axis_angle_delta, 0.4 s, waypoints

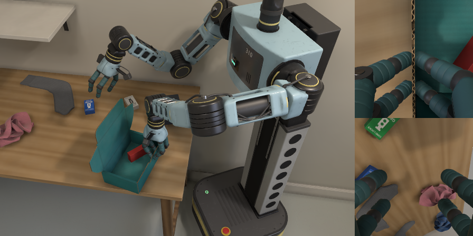R 573 -233 228, 47 -1 -88, 66 67 34, 55, tips 19 -35 131, 19 36 131, -19 36 131, -19 -35 131. L 438 -3 59, 11 12 -99, 74 -67 1, 0, tips 19 6 131, 19 -8 131, -19 -7 131, -19 7 130. Base. Camera 619 764 1031, -23 -66 -71, -94 34 0

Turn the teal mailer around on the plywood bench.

right position: 0.0 0.0 0.0; gripper: 5.5; thumb: 0.0 0.0 0.0; index: 0.0 0.0 0.0; middle: 0.0 0.0 0.0; ring: 0.0 0.0 0.0
left position: -2.6 -2.9 -0.1; rotation: -0.02 0.01 1.00 32.0; gripper: 0.0; thumb: 0.0 -1.0 -0.4; index: 0.0 1.2 -0.6; middle: 0.0 1.5 -0.7; ring: 0.0 -1.1 -0.5
base: 0.0 0.0 0.0
